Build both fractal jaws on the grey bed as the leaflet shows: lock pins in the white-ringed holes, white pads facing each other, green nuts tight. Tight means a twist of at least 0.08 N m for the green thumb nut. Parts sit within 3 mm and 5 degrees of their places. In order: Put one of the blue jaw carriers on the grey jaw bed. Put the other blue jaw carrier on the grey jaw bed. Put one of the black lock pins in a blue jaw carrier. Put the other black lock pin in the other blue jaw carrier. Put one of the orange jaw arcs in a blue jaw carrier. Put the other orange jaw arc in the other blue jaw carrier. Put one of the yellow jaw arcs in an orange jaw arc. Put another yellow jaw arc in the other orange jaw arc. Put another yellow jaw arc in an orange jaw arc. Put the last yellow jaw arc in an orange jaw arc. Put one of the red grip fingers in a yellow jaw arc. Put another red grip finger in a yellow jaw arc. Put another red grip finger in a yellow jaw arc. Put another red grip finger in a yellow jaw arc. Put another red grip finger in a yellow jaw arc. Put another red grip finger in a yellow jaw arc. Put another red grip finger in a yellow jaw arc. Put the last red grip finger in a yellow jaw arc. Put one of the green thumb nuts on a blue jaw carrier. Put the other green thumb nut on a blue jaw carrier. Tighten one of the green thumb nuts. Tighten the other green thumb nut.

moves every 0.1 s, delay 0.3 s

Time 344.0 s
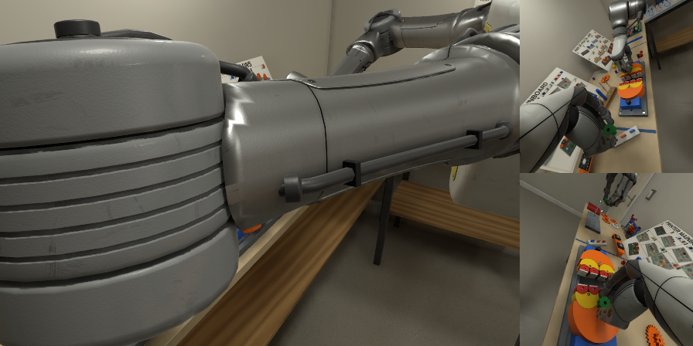C528 R505615464501600500413501451016t516534634i526565635m507567635r488547560e590537531 L467589392500600500506500400016t516467634i526435635m507434635r489453560e487520283

R500500500501543501500t499515495 Lt495484495
R501500500501544500500t499516495 Lt495484495
R501500501501533500500t499516495e480522481 Lt495484495
R501499501502516500500t499516495 Lt495484495
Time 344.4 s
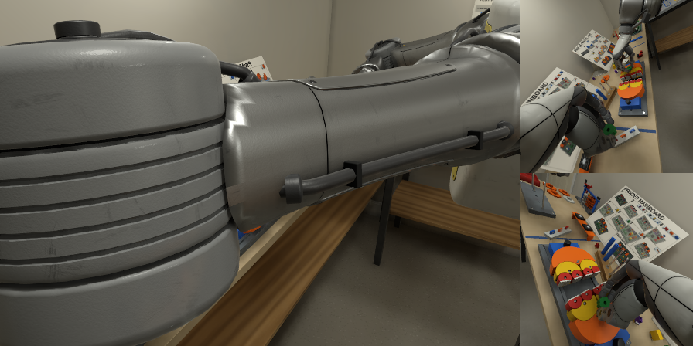C528 R505615464500600499400500506016t516534634i526565635m507566635r488547560e593555528 L467589392500600500506500400016t516467634i526435635m507434635r489453560e487520283

Rt499516495 Lt495484495
Rt499512496i498495498m500494497 Lt495484495
Rt499511497i498496499m500495498 Lt495484495
Rt499511497 Lt495484495
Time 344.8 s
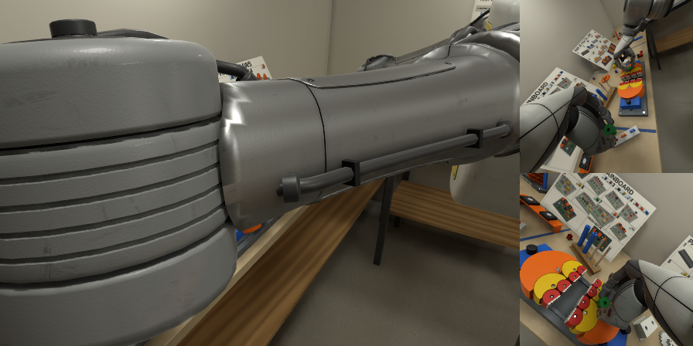C528 R505615464500600499409500542016t516534634i526565635m507566635r488547560e587564522 L467589392500600500506500400016t516467634i526435635m507434635r489453560e487519283

Rt499511497 Lt495484495
R500499501t499511497 Lt495484495
Rt498511497 Lt495484495
Rt499512497 Lt495484495
R501500501t499514496i499494498m500494498 Lt495484495
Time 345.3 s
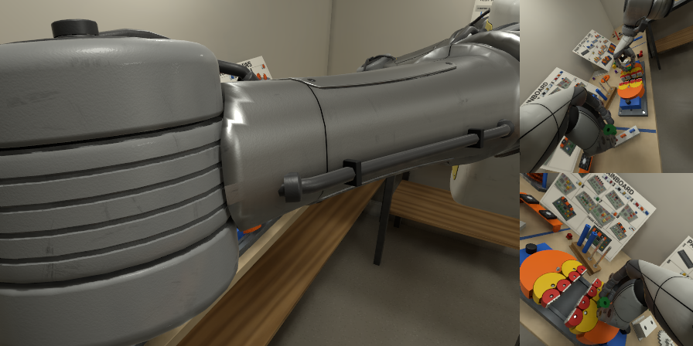C528 R505615464500600500409500542016t516533634i525565635m507566635r488547560e586564521 L467589392500600500506500400016t516467634i526435635m507434635r489453560e487519283

Rt499515495m500493497 Lt495484495m500506498
Rt499510497i499496498m500496498 Lt495484495
Rt500502500i500499500m500499500 Lt495484495
Rt500499500i500501500m500501500 Lt495484495
Lt495484495
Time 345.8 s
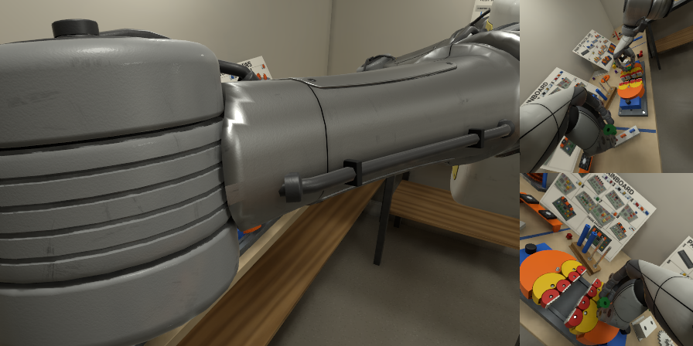C528 R505615464500600500409500542016t516533634i526565635m507566635r488547560e586564521 L467589392500600500506500400016t516467634i526435635m507434635r489453560e487519283

Rt500500499i500502500m500502500 Lt495484495
Rm500502500 Lt495484495
Rt500497500i500504500m500504500 Lt495484495
Rt499494500i500508500m500507500r500498504 Lt495484495
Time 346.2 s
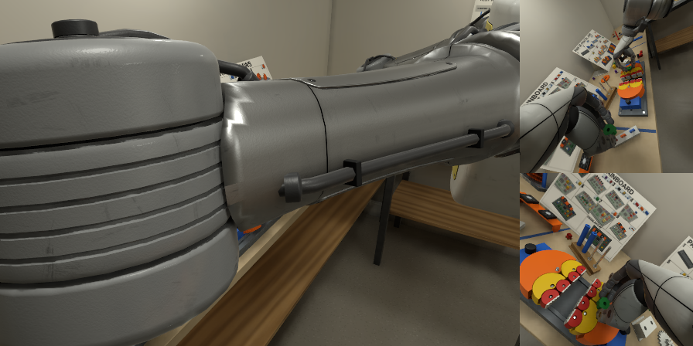C528 R504615464500600500409500542020t515530634i526566635m507567635r488547560e586564521 L467589392500600500506500400016t516467634i526435635m507434635r489453560e487519283

Rt499493500i500508500r501497507 Lt495484495m500507497
Rt500497500m500504500r501497507 Lt495484495
Rt500501500r500499506 Lt495484495
Rr500500504 Lt495484495
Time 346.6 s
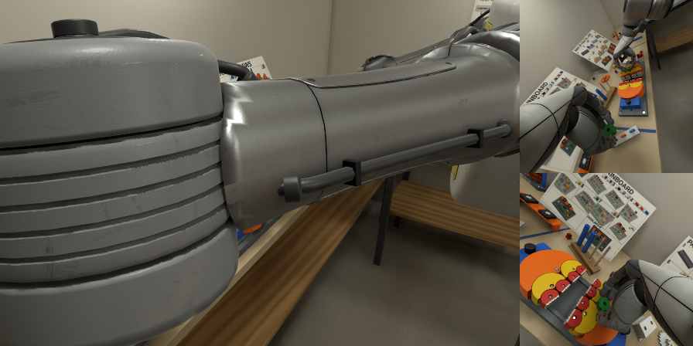C528 R504615464500600500409500542030t515526634i526572635m507573635r488546562e586564521 L467589392500600500506500400016t516467634i526435635m507434635r489453560e487519283

Rr500500503 Lt495484495
R501497500 Lt495484495
R501496500500494500500 Lt495484495
R501495500500474500500 Lt495484495
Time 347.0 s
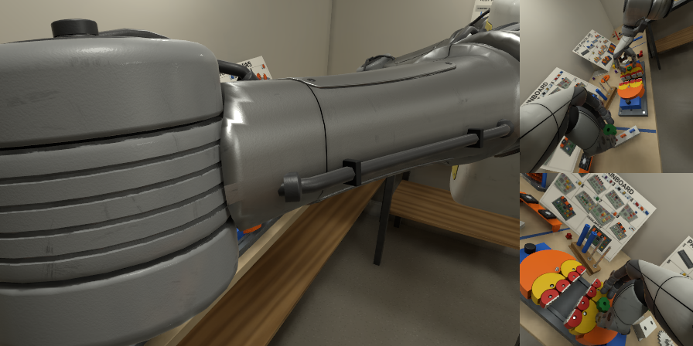C528 R504615464500600500409500542034t514526634i526576635m507576635r489544570e586564521 L467589392500600500506500400016t516467634i526435635m507434635r489453560e487519283

R502496500500455500500e523466523 Lt495484495
R503497501499447500500e520455523 Lt495484495
R502498501499446500500 Lt495484495
R502499501498447500500 Lt495484495
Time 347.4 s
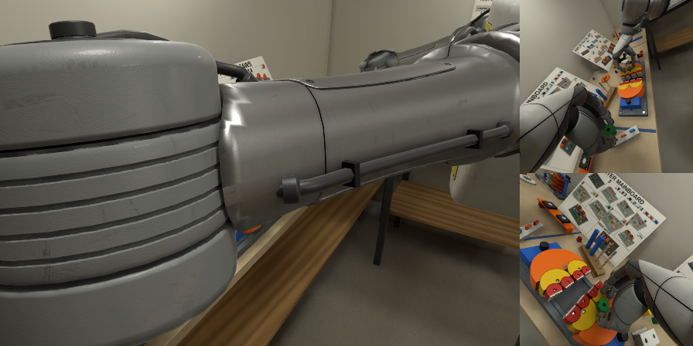C528 R504614464500600501402500520034t515526634i526576635m507576635r489544571e588561524 L467590392500600500506500400016t516467634i526435635m507434635r489453560e487519283

R501498500498450500500 Lt495484495
R500497501498457500500 Lt495484495
R499496502499464500500e468448488 Lt495484495e499501501
R499497502500467500500e479488491 Lt495484495
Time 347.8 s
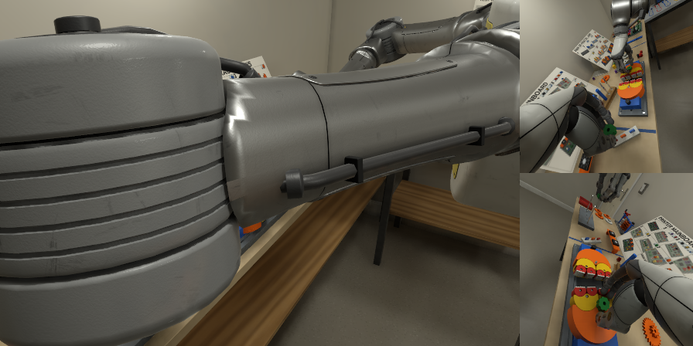C528 R505614464501600501416501446034t515526634i526576635m507576635r489544571e592542531 L467589392500600500506500400016t516467634i526435635m507434635r489453560e487519283

R501498500500462499500e486522493 Lt495484495
R503499499499455499500 Lt495484495i498507497
R503499498499450499500 Lt495484495
R501498498499447498500 Lt495484495
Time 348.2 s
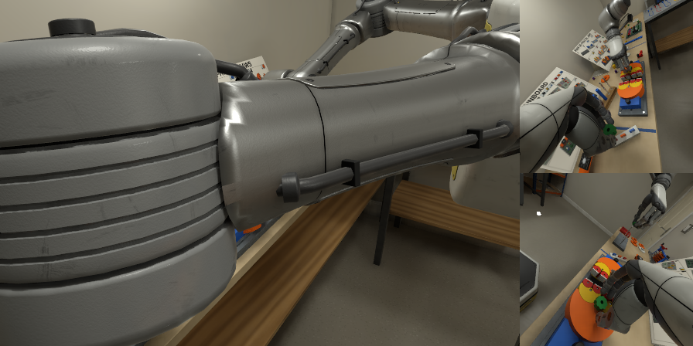C528 R504614465499600502455501411034t515526634i526576635m507576635r489544571e582524528 L467589392500600500506500400016t516467634i526435635m507434635r489453560e487519283

R501498498500446498500e456514469 Lt495484495
R501499498500445499500 Lt495484495
R502499498501445499500e457502464 Lt495484495
R502499499501445499500m500499500e459496463 Lt495484495
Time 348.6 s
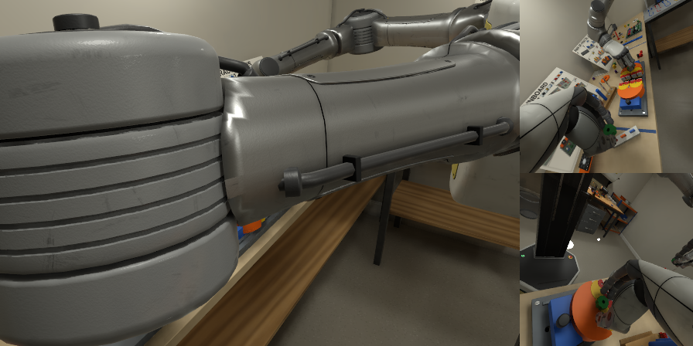C528 R504614465499600500526500403034t515526634i526576635m507576635r489544571e573535522 L467589392500600500506500400017t516467634i525435635m507434635r489453560e487519283

R501499500501445499500t501503500i500496500m500495500e463493464 Lt495484495
R501501500502446499500t501504500 Lt495484495
R502502499502462499500i500496500m500495500 Lt495484495
R502501499t500503500i500496500m500495500 Lt495484495
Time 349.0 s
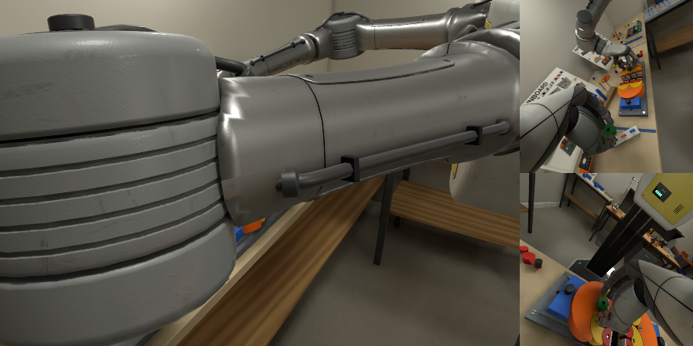C528 R504614464499600499586500450033t515526634i526576635m507575635r489544571e557536510 L467589392500600500506500400017t516467634i525435635m507434635r489453560e487519283

R502501500501496500500t500503500i500496500m500495500 Lt495484495
R502500501500501500500i500496501m500499500 Lt495484495i499507498
R501500501500518500500t500503500i500496500e505501505 Lt495484495
R501501500500540500500t501503501i500495500 Lt495484495
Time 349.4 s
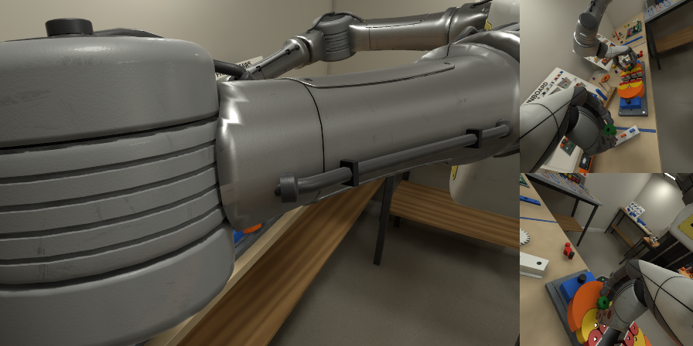C528 R504615464500600500600500491023t515530634i526570635m507569636r489544571e550535502 L467589392500600500506500400017t516467634i525435635m507434635r489453560e487519283

R501501500500553500500t501504500i500498499e521503523 Lt495484495
R502500501500557500500t500501499i499498499m500498499 Lt495484495
R501499501500557501500t501507497i499495498m499495498r500500499e534499532 Lt495484495
R501499500499556501500t501513496i498491498m499491497r500500497 Lt495484495
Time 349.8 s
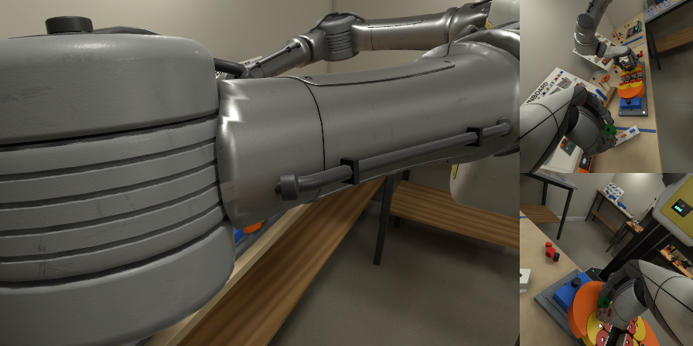C528 R505615464500600500590500456019t516533635i526566636m507569636r489544571e552536505 L467590392500600500506500400016t516467634i526434635m507434635r489453560e487519283

R501499500499551501500t501516495i498490497e536494528 Lt495484495
R501499501499545501500t501515496r500500497 Lt495484495
R500498501499540501500t501515495m500493497r500500497e528487519 Lt495484495
R500499501499539502500t501515495r500500497 Lt495484495
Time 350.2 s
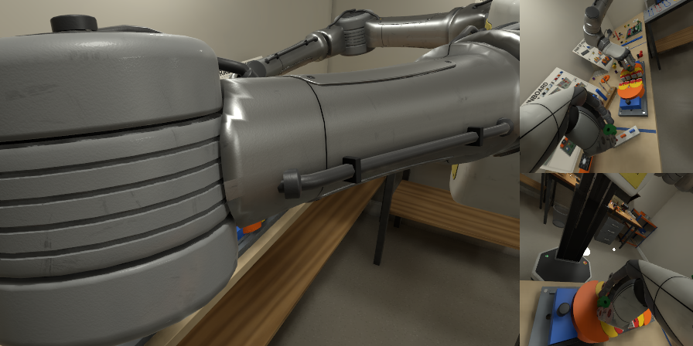C528 R505615464501600501531501405016t516534633i526566636m506567635r489544569e566535517 L467589392500600500506500400016t516467634i526434635m507434635r489453560e487519283

R500499501500538502500t501515495r500501497 Lt495484495
R501500501500538502500t501515495r500501497 Lt495484495
R501500500499536501500t501515495r500501497e518496509 Lt495484495e498501503
R501500499499534501500t500515496r500501497 Lt495484495
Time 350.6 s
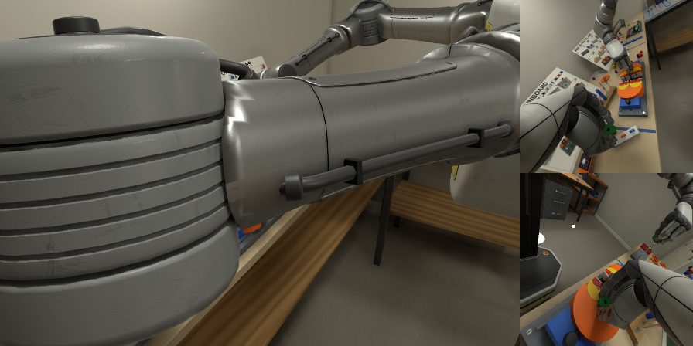C528 R505615464501600501473501404015t516535633i526565635m506567635r489544565e577529526 L467589392500600500506500400016t516467634i526434635m507434635r489453560e487519283

R502500499499535501500t500515495e528543510 Lt495484495
R501500500500537502500t500515495r500501498 Lt495484495
R501500500500538502500t500516495m500494498r500501499 Lt495484495
R500499500500538502500t500516495 Lt495484495
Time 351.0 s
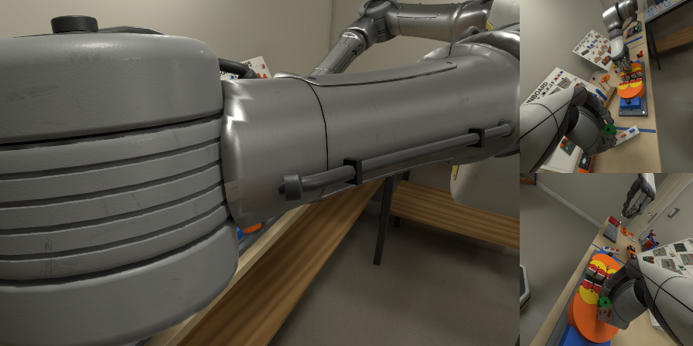C528 R505615464502600501430502429016t516534634i526565635m506567635r489545561e585527529 L467590392500600500506500400016t516467634i526434635m507434635r489453560e487519283

R500500500500539502500t500515495 Lt495484495
R500500500501540501500t500516495 Lt495484495
R500500500501542501500t500516495e486534483 Lt495484495
R500499501501544501500t500515496 Lt495484495
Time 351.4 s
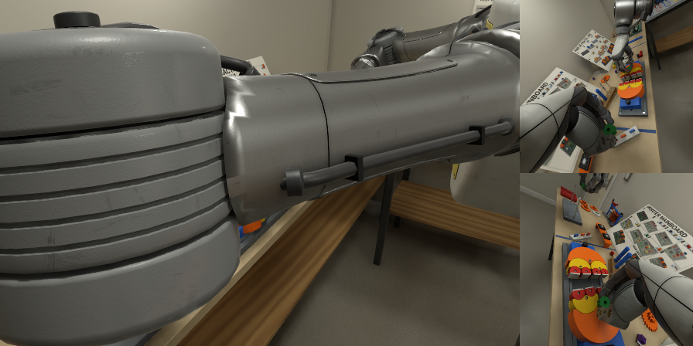C528 R505615464501600500403501476015t516534634i526565635m506567635r489546560e593548530 L467589392500600500506500400016t516467634i526434635m507434635r489453560e487519283

R500499501501535501500t500507498i499496499m500497499 Lt495484495
R501500500501518500500t500500499i500501500m500501500 Lt495484495
Rt500500499 Lt495484495
Rt500501500 Lt495484495
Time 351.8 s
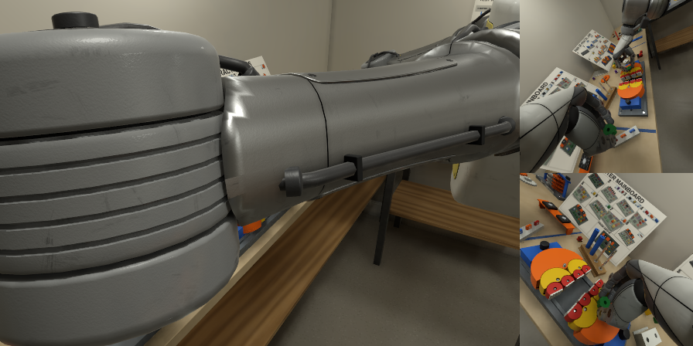C528 R505615464500600499406500535016t516534634i526565635m506567635r489546560e589562524 L467589392500600500506500400016t516467634i526434635m507434635r489453560e487519283

Rt500501500i500501500m500501500 Lt495484495
Rt500499500i500502500m500502500 Lt495484495
Rt499496500i500507500m500506500r500499501 Lt495484495
Rt499493500i500508500m500507500r500498505 Lt495484495
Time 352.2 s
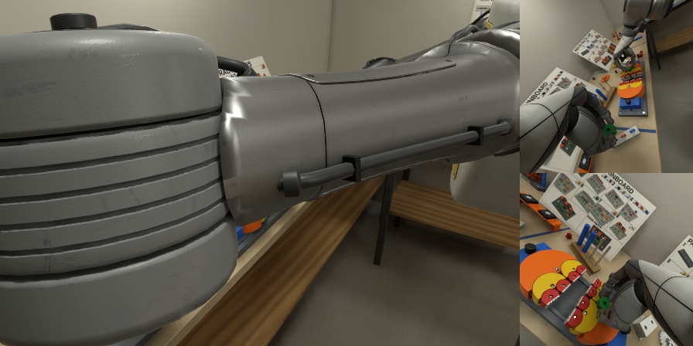C528 R505615464500600500410500543020t515531634i526566635m506568635r489546560e587566521 L467589392500600500506500400016t516467634i526434635m507434635r489453560e487519283

Rr500497507 Lt495484495
Rt500498500r500498507 Lt495484495
R501499500r500500506 Lt495484495
Ri499501500 Lt495484495
